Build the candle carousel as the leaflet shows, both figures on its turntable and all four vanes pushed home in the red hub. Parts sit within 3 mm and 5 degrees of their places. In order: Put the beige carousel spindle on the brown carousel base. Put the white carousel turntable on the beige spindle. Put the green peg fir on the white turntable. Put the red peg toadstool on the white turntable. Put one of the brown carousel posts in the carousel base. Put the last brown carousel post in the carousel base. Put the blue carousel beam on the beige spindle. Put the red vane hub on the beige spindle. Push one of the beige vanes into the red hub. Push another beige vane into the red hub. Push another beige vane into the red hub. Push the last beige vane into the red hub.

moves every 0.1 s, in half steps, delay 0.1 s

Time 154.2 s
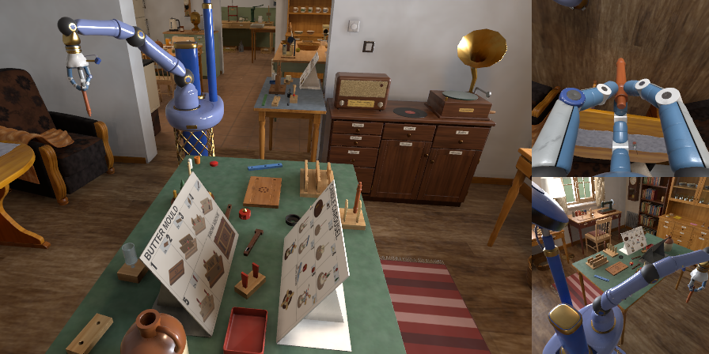C529 R295598626500600500461500408010t500488646i512507646m488507646e338552693

B500460565
B501457569
B501455573
B501453577
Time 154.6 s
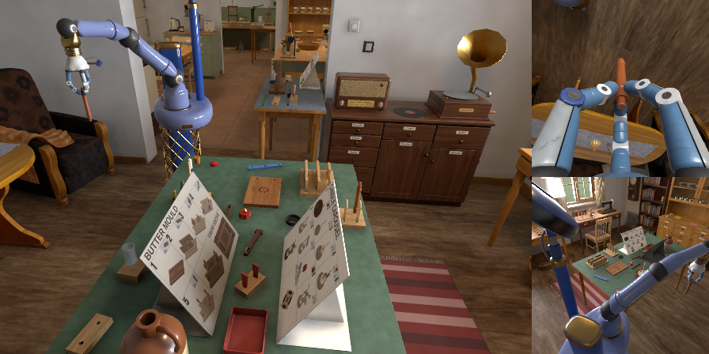C529 R304598609500600500480500402010t500488646i512507646m488507646e333552683

B501452579
B501451580
B501449582
B501449583
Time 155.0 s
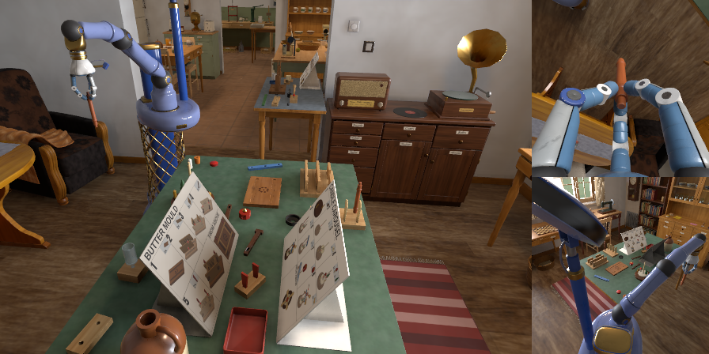C529 R319598591500600500504500400010t500488646i512507646m488507646e329552670

B502449583
B502449583
B501450581
B501452579
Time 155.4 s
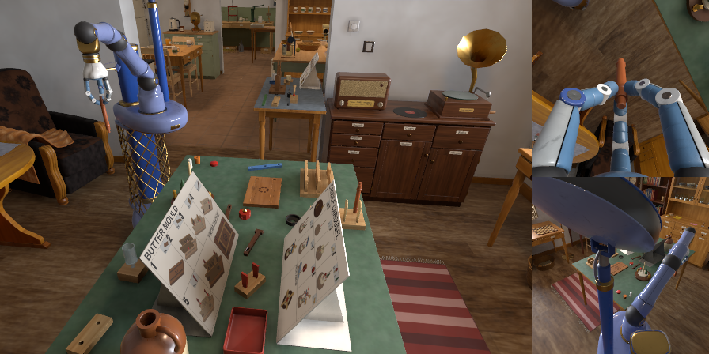C529 R339598576500600500530500405010t500488646i512507646m488507646e329552655

B501453578
B501454576
B501456572
B501458568
